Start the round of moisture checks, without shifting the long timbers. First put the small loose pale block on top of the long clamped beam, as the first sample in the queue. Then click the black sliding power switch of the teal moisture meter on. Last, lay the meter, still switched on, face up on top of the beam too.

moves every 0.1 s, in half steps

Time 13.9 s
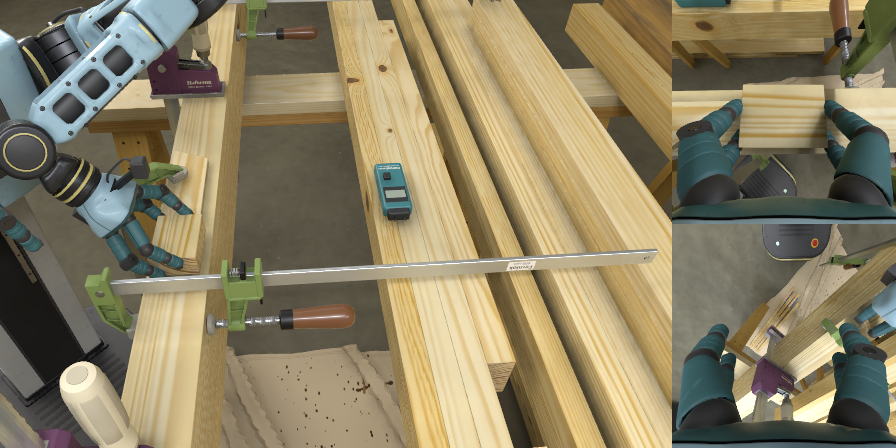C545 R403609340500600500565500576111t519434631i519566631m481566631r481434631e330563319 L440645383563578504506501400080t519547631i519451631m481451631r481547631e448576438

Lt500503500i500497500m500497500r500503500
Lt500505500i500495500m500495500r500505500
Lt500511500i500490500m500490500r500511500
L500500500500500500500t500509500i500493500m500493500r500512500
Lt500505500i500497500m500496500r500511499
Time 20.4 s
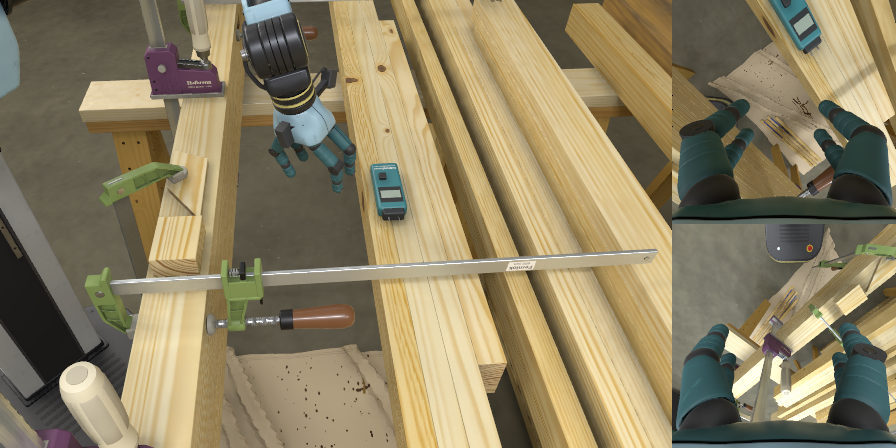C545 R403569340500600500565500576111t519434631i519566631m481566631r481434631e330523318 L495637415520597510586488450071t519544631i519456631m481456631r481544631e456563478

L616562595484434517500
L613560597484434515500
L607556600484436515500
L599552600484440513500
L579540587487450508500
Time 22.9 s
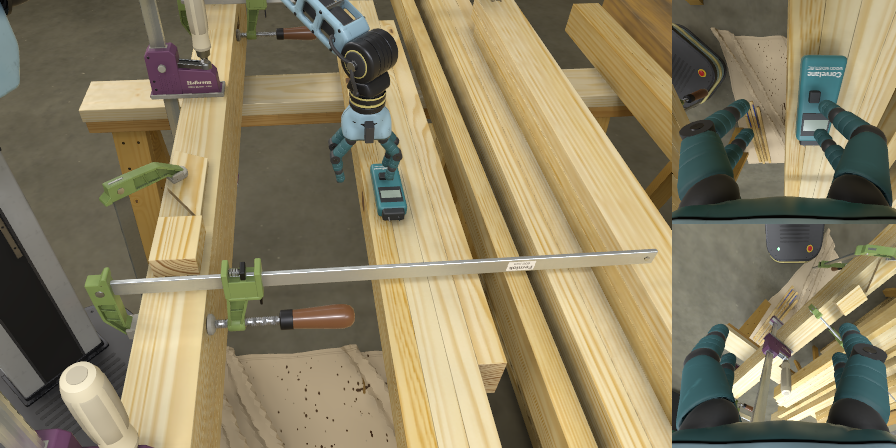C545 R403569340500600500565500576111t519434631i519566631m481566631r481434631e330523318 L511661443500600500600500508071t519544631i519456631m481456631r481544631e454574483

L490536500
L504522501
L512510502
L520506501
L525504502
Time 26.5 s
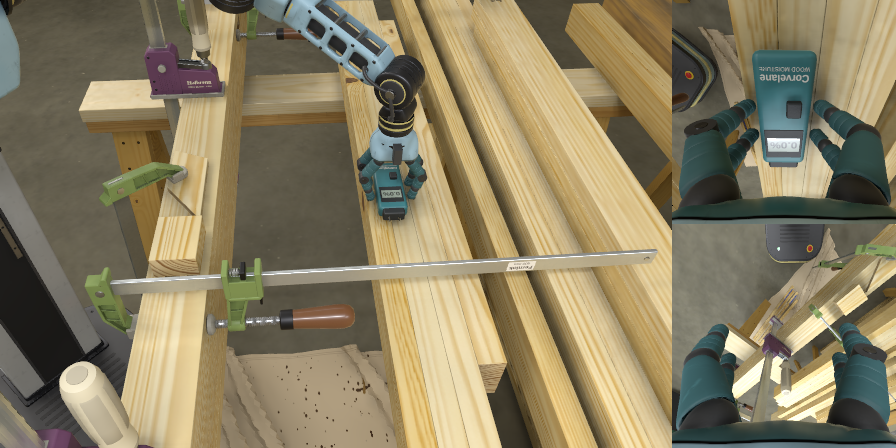C545 R403569340500600500565500576111t519434631i519566631m481566631r481434631e330523318 L524671443500600500600500506060t519538632i519463631m481463631r481539631e459583467

Lt500496500i500505500m500505500r500495500
Lt500495500i500505500m500505500r500495500
Lt500495500i500505500m500505500r500495500
Lt500498500i500501500m500501500r500495500
Lt500496499i500508499m500507499r500493499
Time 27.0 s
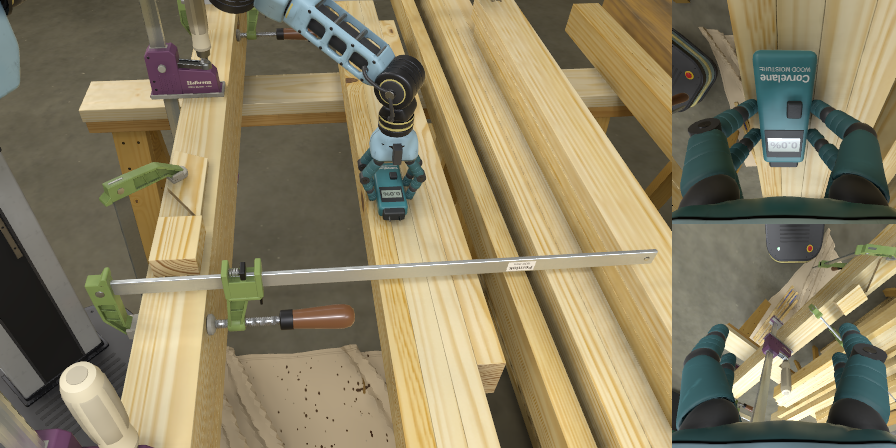C545 R403569340500600500565500576111t519434631i519566631m481566631r481434631e330523318 L524671443500600500600500506051t519534632i519466631m481466631r481534632e459583467

Lt500491498i500516497m500516497r500486497
Lt500486497i500523494m500523494r500479495
hold
L496482499
L493456495i500521495m500521495
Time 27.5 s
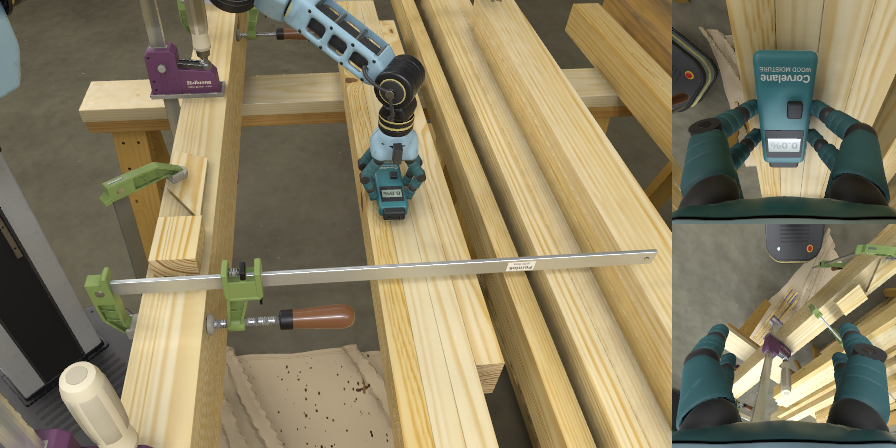C545 R403569340500600500565500576111t519434631i519566631m481566631r481434631e330523318 L524671443500600500600500506048t519533631i519468631m481468631r481533631e459583467

L488424486
L477392473
L462374453
L449368435
L437376421
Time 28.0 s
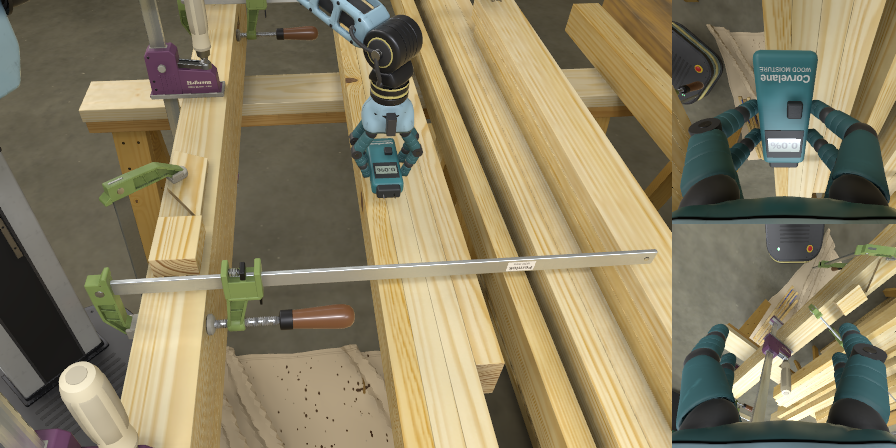C545 R403569340500600500565500576111t519434631i519566631m481566631r481434631e330523318 L519649435501600500600499506048t519533631i519468631m481468631r481533631e457573475

L431386410e497452505
L423396401e502460489
L420404393e504460477
L416414390
L413420386
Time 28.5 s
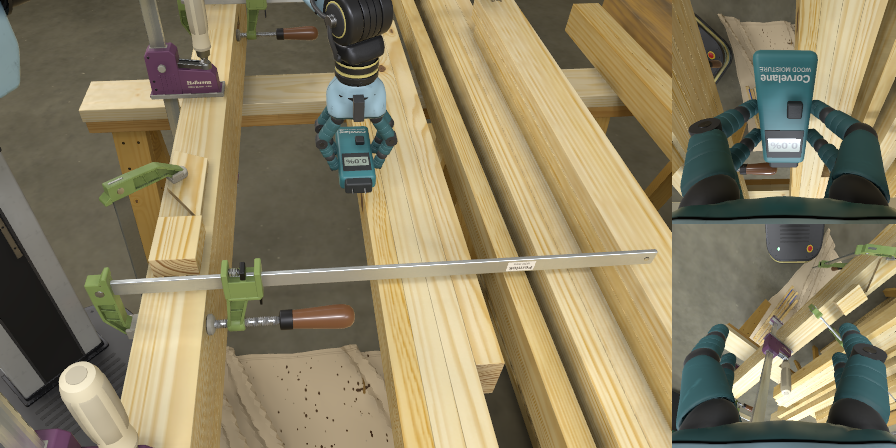C545 R403569340500600500565500576111t519434631i519566631m481566631r481434631e330523318 L505630414501600500600499506048t519533631i519468631m481468631r481533631e457564475

L410428383500498502500
L408434381
L407440377
L405444377e505464414
L405450375
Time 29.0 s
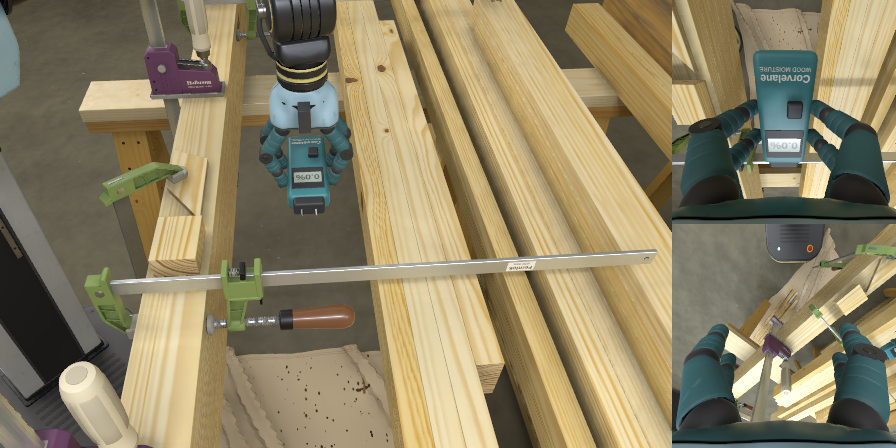C545 R403569340500600500565500576111t519434631i519566631m481566631r481434631e330522318 L487618390501600500600499507048t519533631i519468631m481468631r481533631e459558463

L405456375
L403462374
L403468374
L403474374
L403480374498498500500
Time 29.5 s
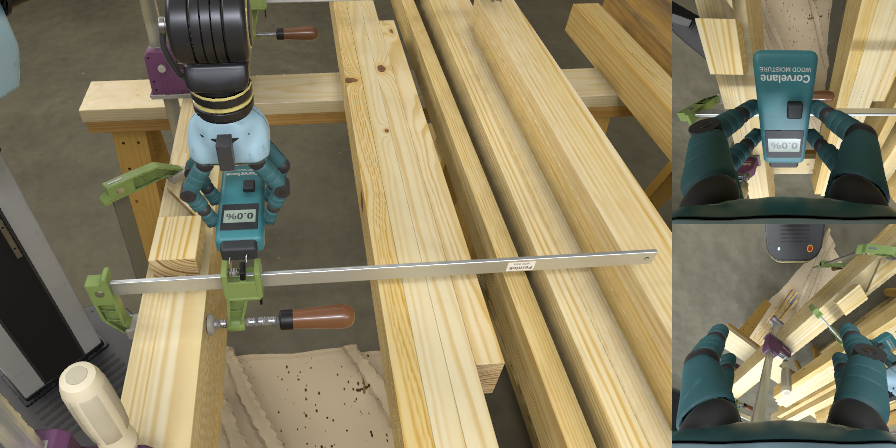C545 R403569340500600500565500576111t519434631i519566631m481566631r481434631e330523318 L469611364500600501600500507048t519533631i519468631m481468631r481533631e457553442

L403490372
L403502372
L405520377
L411540387
L429554408
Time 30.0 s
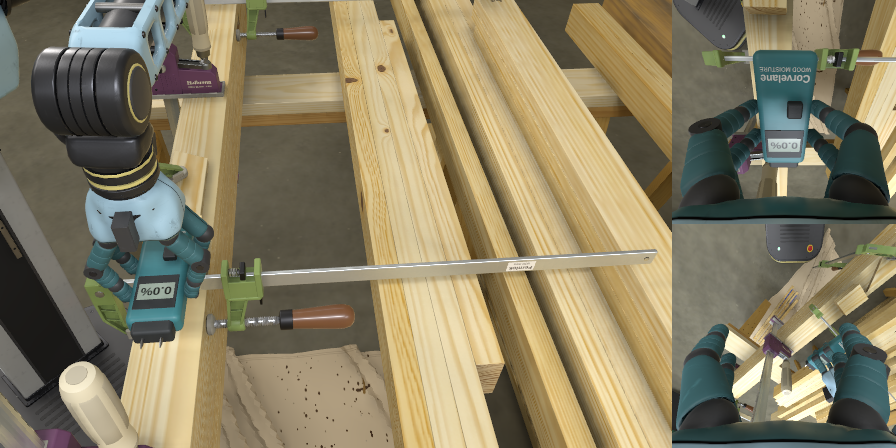C545 R403569340500600500565500576111t519434631i519566631m481566631r481434631e330523318 L451614339500600501600500508048t519533631i519468631m481468631r481533631e448554417

L452562439
L475552468
L488532490
L496514499
hold
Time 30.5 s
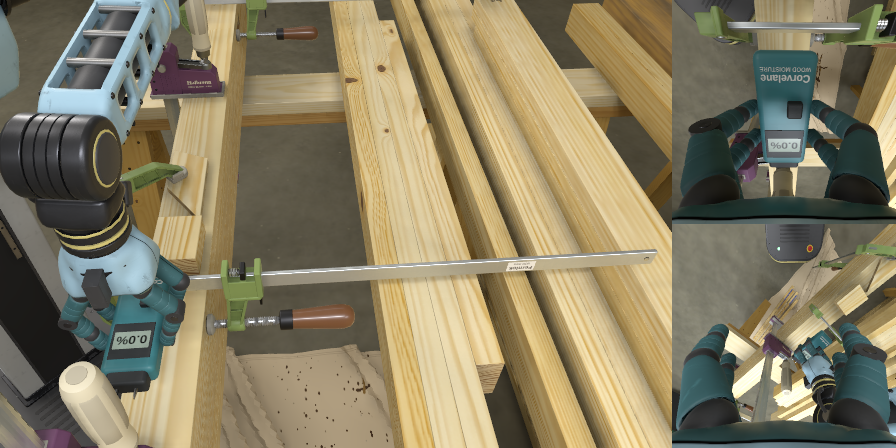C545 R403569340500600500565500576111t519434631i519566631m481566631r481434631e330523318 L446622333500600500600500508048t519533631i519468631m481468631r481533631e443560409

hold
hold
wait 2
L501498506
hold
L501498506
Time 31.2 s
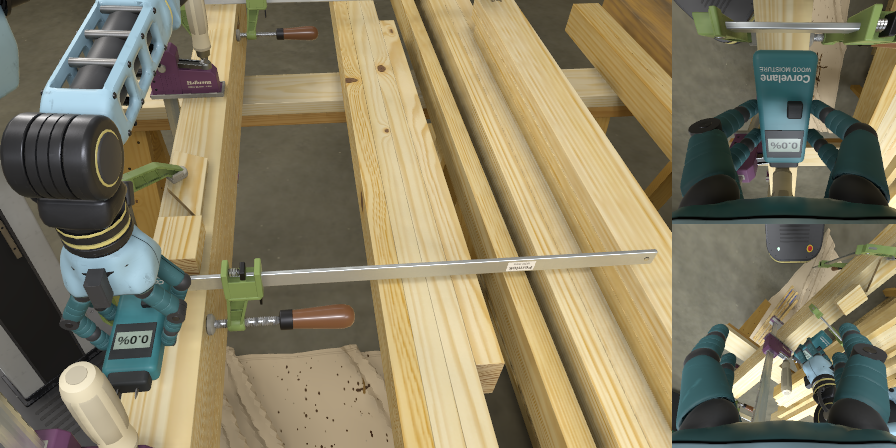C545 R403569340500600500565500576111t519434631i519566631m481566631r481434631e330523318 L447622333500600500600500508048t519533631i519468631m481468631r481533631e443560409

hold
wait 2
L499526504e497506492
L499554504e498522490
L499584504500498500500e498536488
L496596503
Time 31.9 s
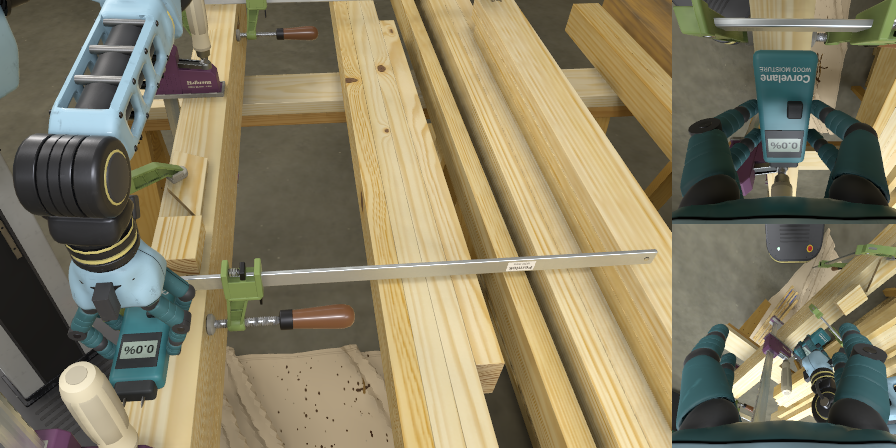C545 R403569340500600500565500576111t519434631i519566631m481566631r481434631e330523318 L447627333500600500600500508048t519533631i519468631m481468631r481533631e443562409

L496590503
L498574502
L498556502
L499544504t500491499i500516497m500516497r500485497
L499528504t500497499i500505499m500505499r500495499
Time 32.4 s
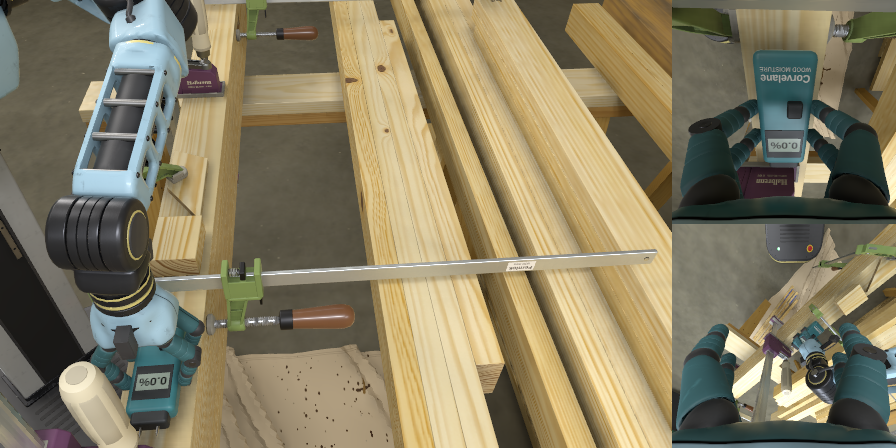C545 R403569340500600500565500576111t519434631i519566631m481566631r481434631e330523318 L447645333500600500600500509048t519533631i519468631m481468631r481533631e443570407

L499514504t500501500i500499500m500499500r500501500
Lt500503500i500497500m500497500r500503500
Lt500505500i500495500m500495500r500505500
Lt500511500i500488500m500488500r500511500
Lt500509500i500490500m500490500r500509500
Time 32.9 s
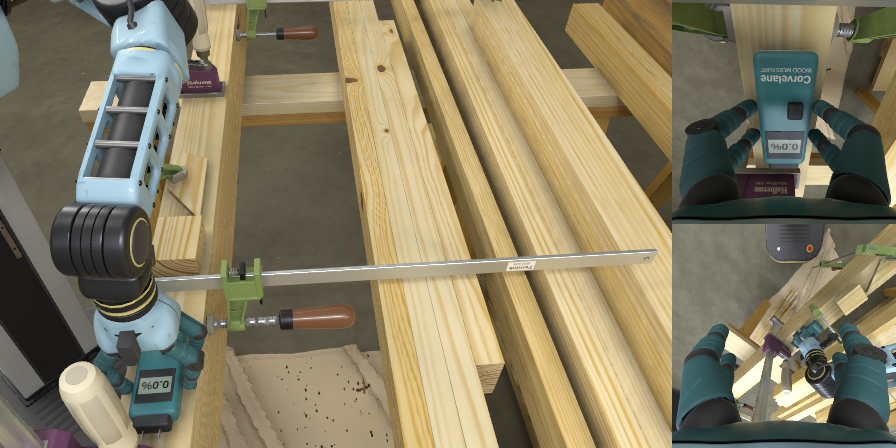C545 R403569340500600500565500576111t519434631i519566631m481566631r481434631e330523318 L447646333500600500600500509060t519539631i519463631m481463631r481538631e443571407

Lt500505500i500493500m500493500r500506500
hold
hold
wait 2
L498478502
L498458502t500506500i500494500m500494500r500506500
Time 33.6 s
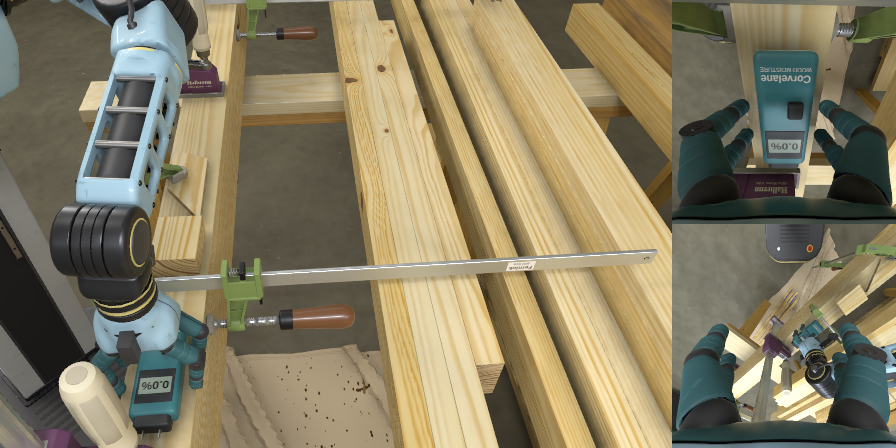C545 R403569340500600500565500576111t519434631i519566631m481566631r481434631e330523318 L447646333500600500600500509072t519544631i519456631m481456631r481544631e443570407

L498434502t500509500i500491500m500491500r500509500
L499420506
L498410512
L499402518
L498400523
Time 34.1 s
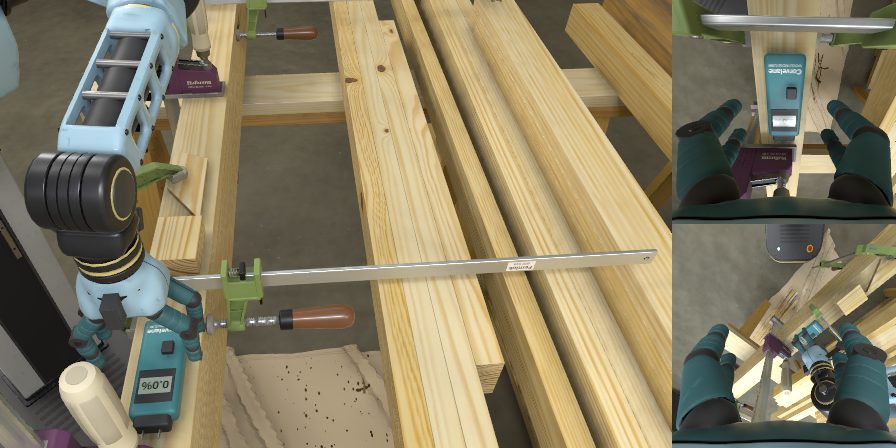C545 R403569340500600500565500576111t519434631i519566631m481566631r481434631e330523318 L446631334501600499600499509089t519553631i519448631m481448631r481552631e445562410

L498402525
L496416523
L497434519
L498458512
hold
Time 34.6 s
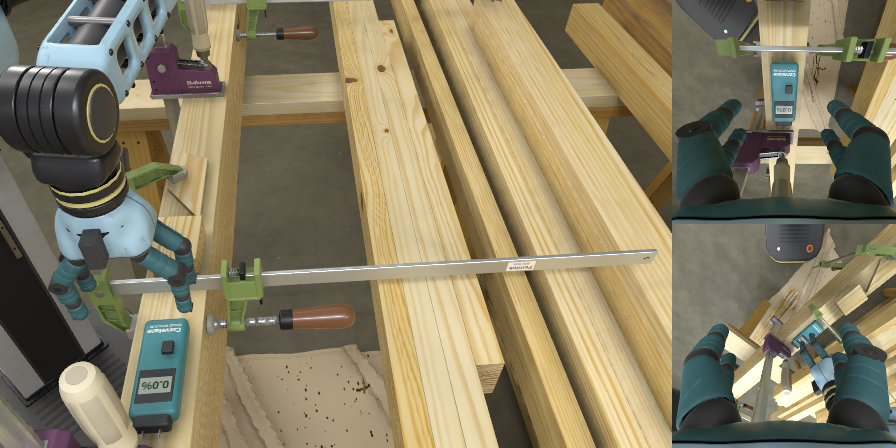C545 R403569340500600500565500576111t519434631i519566631m481566631r481434631e330523318 L446615338501600499600499509089t519553631i519447631m481447631r481553631e446554415

hold
hold
hold
hold
hold
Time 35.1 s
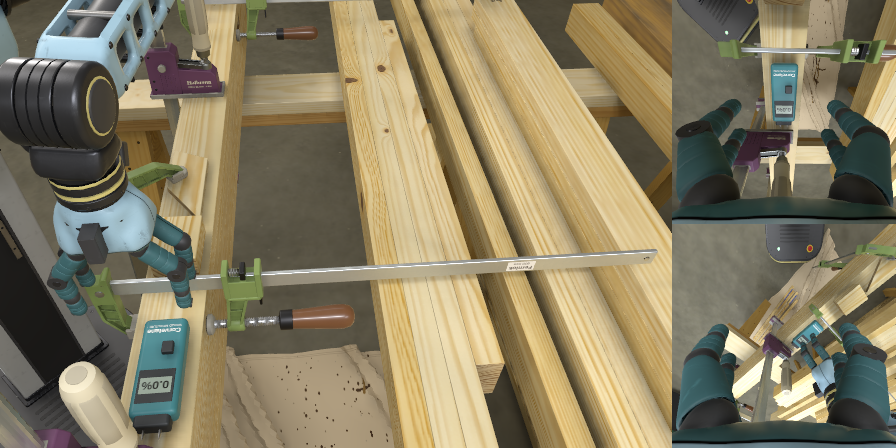C545 R403569340500600500565500576111t519434631i519566631m481566631r481434631e330523318 L446614338500600500600500509089t519553631i519447631m481447631r481553631e446554415

hold
hold
hold
hold
hold
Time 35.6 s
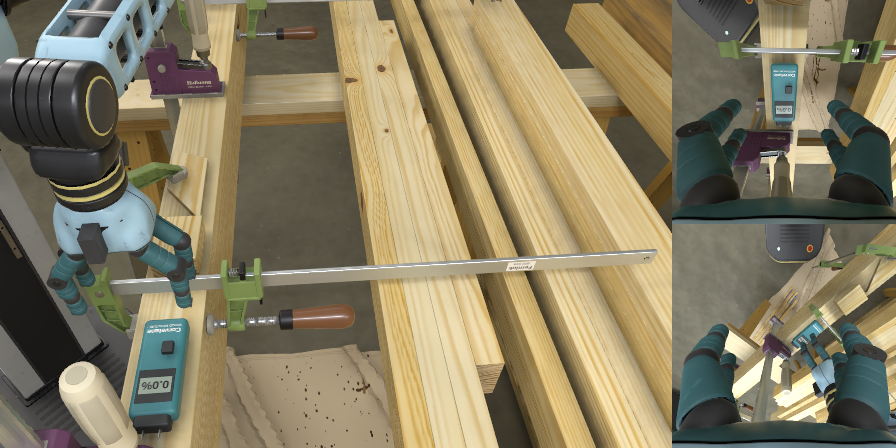C545 R403569340500600500565500576111t519434631i519566631m481566631r481434631e330523318 L446614338500600500600500509089t519553631i519447631m481447631r481553631e446554415

done
